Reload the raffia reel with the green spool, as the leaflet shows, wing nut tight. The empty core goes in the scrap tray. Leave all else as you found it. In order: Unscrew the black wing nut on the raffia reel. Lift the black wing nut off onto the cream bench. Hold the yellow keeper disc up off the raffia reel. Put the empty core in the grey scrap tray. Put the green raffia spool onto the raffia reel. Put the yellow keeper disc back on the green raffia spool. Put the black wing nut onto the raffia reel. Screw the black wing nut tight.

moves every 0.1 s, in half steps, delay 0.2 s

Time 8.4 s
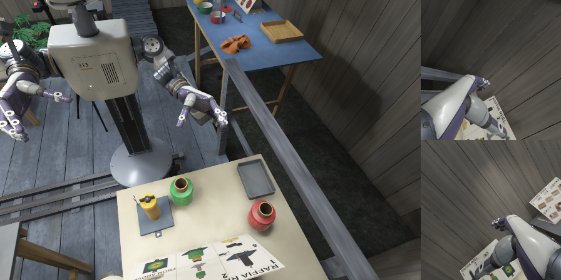C553 R410587340587519455456492411096t515488623i521606624m504606625r487607622l472604602e301598371 L496609353503513401400500497096t515512623i521394624m504394625r487393622l472396602e496676429

hold
B500500504
B500500514
B500500528
B500500542
B500500554
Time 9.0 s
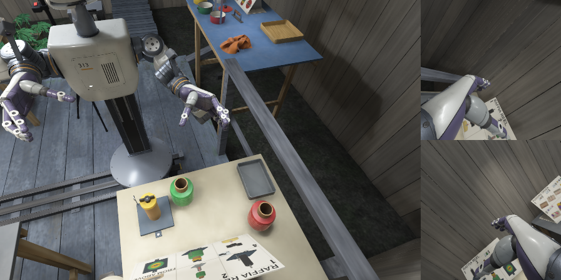C553 R413587341588519457458492410096t515488623i521606624m504606625r487607622l472604602e302598370 L499609356506513401400500494096t515512623i521394624m504394625r487393622l472396602e497676431

B500500564
B500500571
B500500575
B500500575
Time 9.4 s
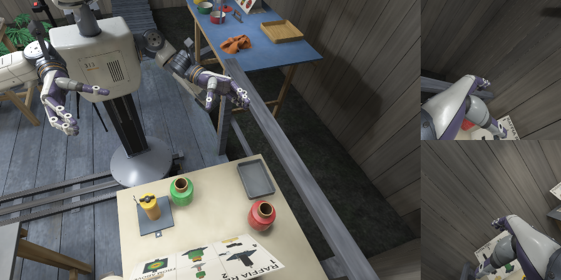C553 R435587348594519473474492404096t515488623i521606624m504606625r487607622l472604602e319598359 L518609377522513403403500478096t515512623i521394624m504394625r487393622l472396602e502676449

B500500573
B500500567
B500500559
B500500549
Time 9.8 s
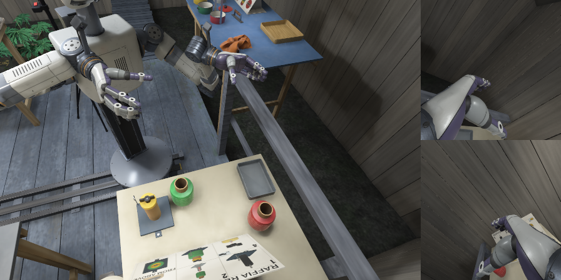C553 R465587364598519496498492400096t515488623i521606624m504606625r487607622l472604602e353598346 L538609413545513412411500455096t515512623i521394624m504394625r487393622l472396602e505676482

B500500537
B500500523
hold
hold
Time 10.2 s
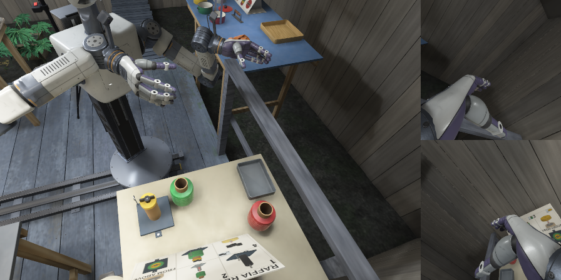C553 R477587374598519507509492401096t515488623i521606624m504606625r487607622l472604602e366598344 L544609431554513417416500445096t515512623i521394624m504394625r487393622l472396602e504676494

B500500500
hold
Li501500500r500511501l500502501
Li502500500m501500500r500542494l502524507
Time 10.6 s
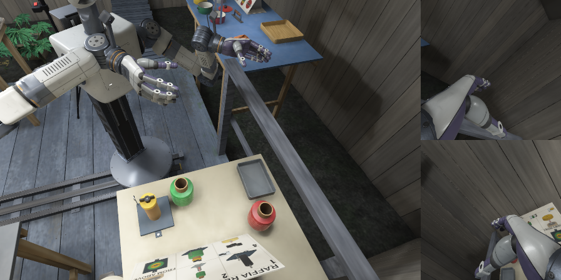C553 R477587375598519508509492401096t515488623i521606624m504606625r487607622l472604602e368598343 L544609432555513418417500444096t515512623i521394624m504394625r487393622l472396602e504676496

Lm502500500r502564467l506554496
Li502500500r503553448l507562468
Lr502524454l504539454
Lr501504475l502513462
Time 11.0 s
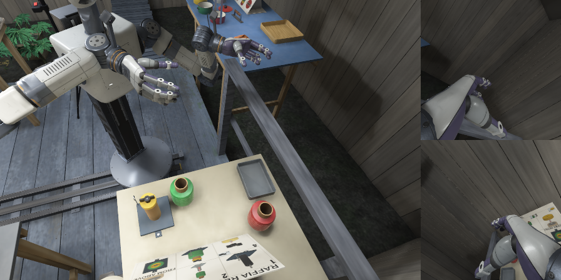C553 R478587375598519508510492401096t515488623i521606624m504606625r487607622l472604602e369598343 L544609432555513418417500444096t515512623i523395624m505394625r488448604l476435606e504676496

Ll500499484
Lr500500497l501500495
Rt507504501i500503499m500501500 Lr500500498
Rt537527501i501509496m500509499r500504499 Ll501500498
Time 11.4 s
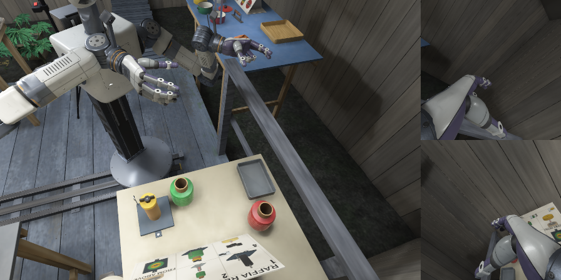C553 R478587375598519508510492401096t515488623i521606624m504606625r487607622l472604602e369598343 L544609432555513418417500444096t515512623i524395624m506394625r490460568l478461562e504676496

Rt558557487i503525486m500522495r499513495l497504497 Ll500500499
Rt552582467i505531479m500539482r497528485l494509493
Rt512589453i505530475m500536479r495531480l490516486
Rt487564463l491516485
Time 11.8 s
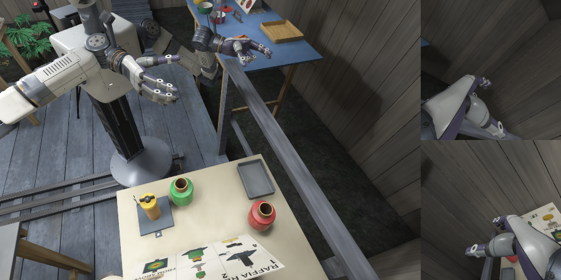C553 R478587375598519508510492401083t563523620i523621617m504622623r487615619l471605602e369598343 L544609432555513418417500444096t515512623i524395624m506394625r490460566l479461560e504676496

Ri501504496m501507493r498509492l494508492
Rt488510495i499498502m501499501r500503497l497503497
Rt495494506i493475519m500472518r500490508l499499500
Rt492480512i490441528m499427517r502451520l502477512
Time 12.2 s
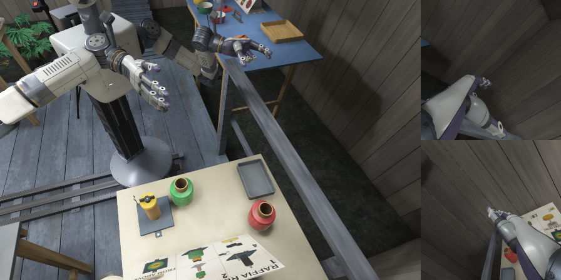C553 R478587375598519508510492401031t562600576i526641601m504651604r483642601l462618591e369598343 L544609432555513418417500444096t515512623i524395624m506394625r490460566l479461560e504676496

Rt482465511i492420521m501401482r506410500l510437506
Rt471456501i497434507m502423454r507412462l515424477
Rt472463495i500464498m503464454r505447447l512447456
Rt481476494
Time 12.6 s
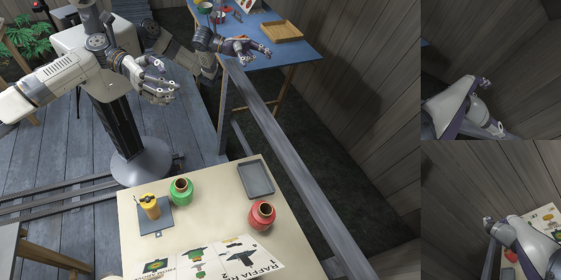C553 R478587375598519508510492401000t542570588i516564628m505551597r488555604l470557599e369598343 L544609432555513418417500444096t515512623i524395624m506394625r490460566l479461560e504676496

Rt491490497i500496499l503499484
Rt496498497m500500498r500500496l501500495
Rt498499499
R503504503503498500500t498498499i501497499
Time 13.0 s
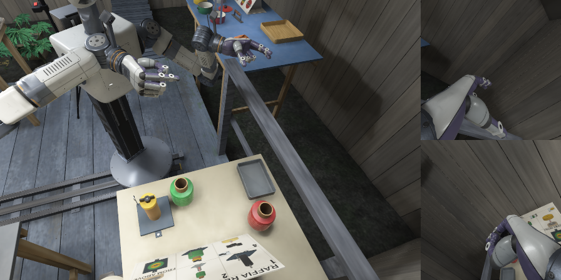C553 R478587375598519508510492401000t524546583i516552626m506543575r490540567l477539561e369598343 L544609432555513418417500444096t515512623i524395624m506394625r490460566l479461560e504676496

R506512511510492502500t498498499
R511520520517488502500t499499498
R513526525524482504500e500508497
R515532534532478504500e497508497
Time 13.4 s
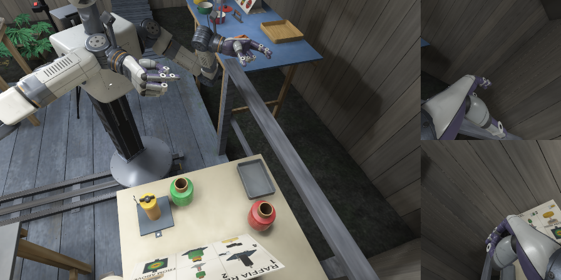C553 R478588376597519512513496401000t521544581i518548625m506544574r490540566l478538559e369598343 L544609432555513418417500444096t515512623i524395624m506394625r490460566l479461560e504676496

R514536543539474507500e497510497
R513538554548470505500e501518494
R513538562556468505500e499518493
R508534569565466506500e499522493
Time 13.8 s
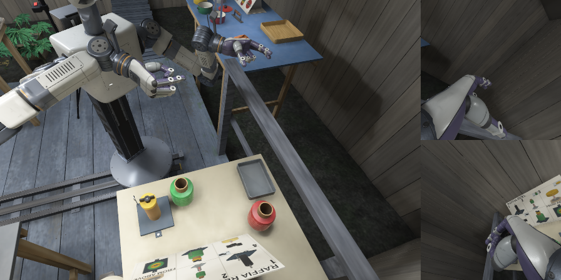C553 R481595384594517531527519406000t521544580i518548625m506544574r490540566l478538559e369600342 L544609432555513418417500444096t515512623i524395624m506394625r490460566l479461560e504676496

R501526574574464509500e499526493
R495516579583464509500e498528491
R490502579593464509500e498530491
R485486572601466510500e498532491
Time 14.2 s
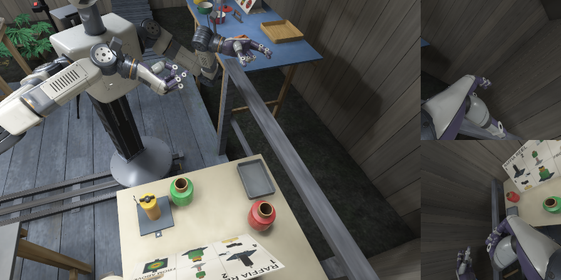C553 R482600401582497558546564439000t521544580i518548625m506544574r490540566l478538559e369606341 L544609432555513418417500444096t515512623i524395624m506394625r490460566l479461560e504676496

R483466561609468509500e498534491
R481450547615468511500e499536493
R482436525621470512500e496538493
R483424498628474514500e494540492
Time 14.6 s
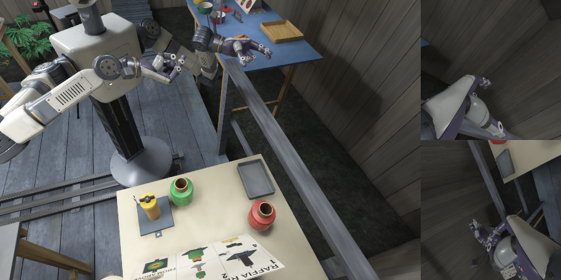C553 R479595413571463560548588497000t521544580i518548625m506544574r490540566l478538559e369610339 L544609432555513418417500444096t515512623i524395624m506394625r490460566l479461560e504676496

R487422469631478514500e496538495
R494424440635482513500e495542494
R503434409638488513500e495542494
R507452386637490512500e496548495
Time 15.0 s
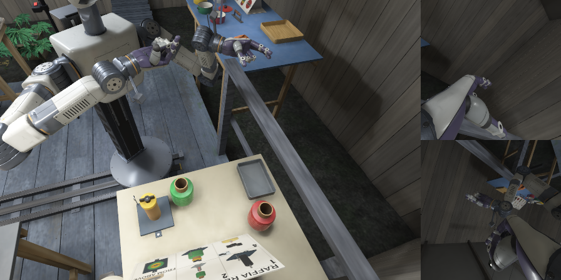C553 R476579410569431522535559573000t521544580i518548625m506544574r490540566l478538559e368617338 L544609432555513418417500444096t515512623i524395624m506394625r490460566l479461560e504676496

R512476360638496510500e495544497
R512504345638500510500e494540499
R511532338634506509500e493536498
R508564337631512508500e492536499
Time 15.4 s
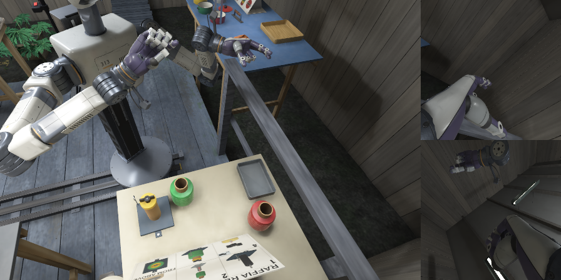C553 R478571384575445464528478593000t521544580i518548625m506544574r490540566l478538559e367625337 L544609432555513418417500444096t515512623i524395624m506394625r490460566l479461560e504676496

R502592343626518508500e493536501
R494614357619524508500e490532500
R484632373613528511500e494532502
R473640392605532511500e491528502
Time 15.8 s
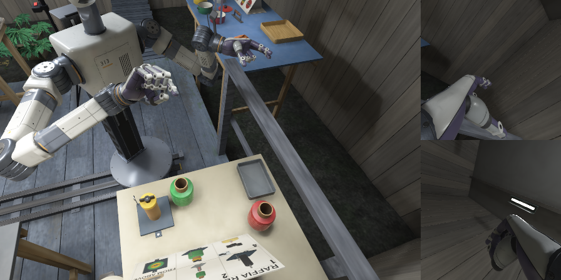C553 R479587352572498431537417541000t521544580i518548625m506544574r490540566l478538559e365632337 L544609432555513418417500444096t515512623i524395624m506394625r490460566l479461560e503676497

R464646413595536512500e494528502
R457640435585538512500e494522502
R452636454577538514500e494524502
R448624468568536516500e491518502
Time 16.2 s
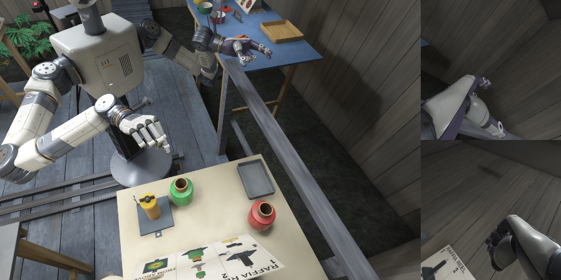C553 R473616332556551434544415471000t521544580i518548625m506544574r490540566l478538559e362638337 L544609432555513418417500444096t515512623i524395624m506394625r490460566l479461560e504676496

R446612482558534517500e494516502
R447598492550532516500e497514503
R452580498541528515500e500512503
R457566502534524516500e498508501
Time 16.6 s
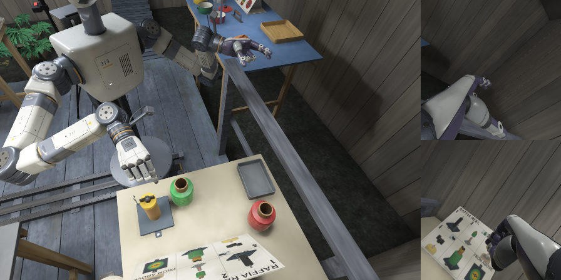C553 R460644327534583456537445425000t521544580i518548625m506544574r490540566l478538559e360643338 L544609432555513418417500444096t515512623i524395624m506394625r490460566l479461560e504676496

R464550504527518514500
R471538503519514510500
R480524504514510507500
R490512503
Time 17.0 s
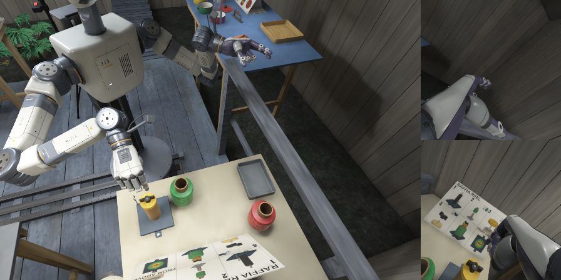C553 R453654328522592468531463413000t521544580i518548625m506544574r490540566l478538559e359644338 L544609432555513418417500444096t515512623i524395624m506394625r490460566l479461560e504676496

hold
hold
hold
hold
hold
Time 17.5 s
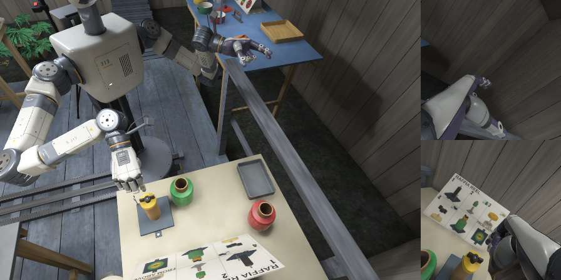C553 R451657328519594472529467410000t521544580i518548625m506544574r490540566l478538559e359645338 L544609432555513418417500444096t515512623i524395624m506394625r490460566l479461560e504676496

hold
R502512496
R505528493
R508550488
R511562485
R511566485
R510562490e497518505
